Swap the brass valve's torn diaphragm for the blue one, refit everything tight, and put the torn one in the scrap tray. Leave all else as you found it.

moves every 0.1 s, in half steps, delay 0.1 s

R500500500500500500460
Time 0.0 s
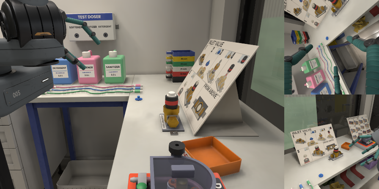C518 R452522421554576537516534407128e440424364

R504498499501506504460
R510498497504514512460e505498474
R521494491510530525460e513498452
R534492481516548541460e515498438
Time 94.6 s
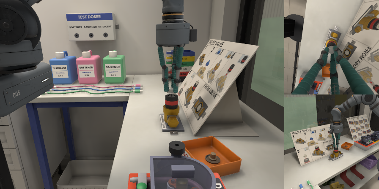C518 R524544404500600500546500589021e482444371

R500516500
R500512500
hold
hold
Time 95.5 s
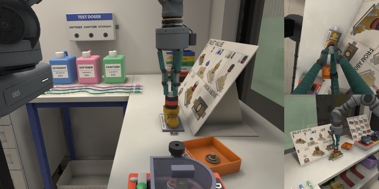C518 R524547404500600500546500589021e483446372

R500526500
hold
hold
R500514500
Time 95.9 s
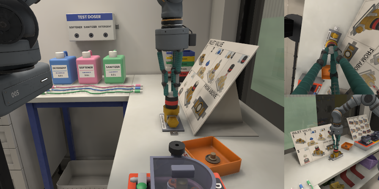C518 R524547404501600500546499589021e483446372

R500506500
R500500500
R500494500
hold
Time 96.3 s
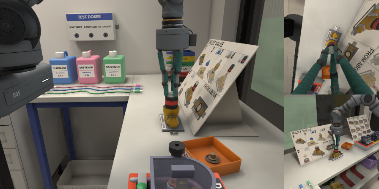C518 R524547404500600500546500589021e483446372

hold
R500492500500500500523
hold
hold
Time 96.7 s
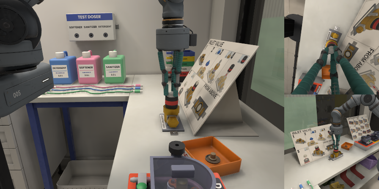C518 R524547404500600500545500589024e483446372

hold
hold
hold
R498498501
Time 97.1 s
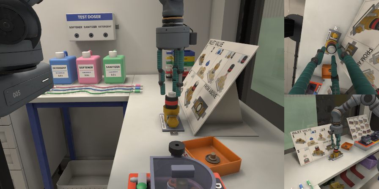C518 R524546404500600500546500589044e483445372

R498480501
R500460500503500498500
R503452500509496488500
R503450500514494479536
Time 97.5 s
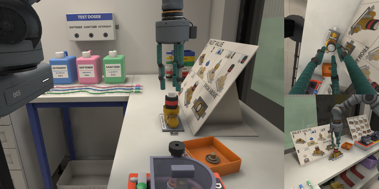C518 R524541404502600502545498589044e481443371

R502450503519492475500
R502450503522492473500
R505450504523492474500
R502450503522490476500
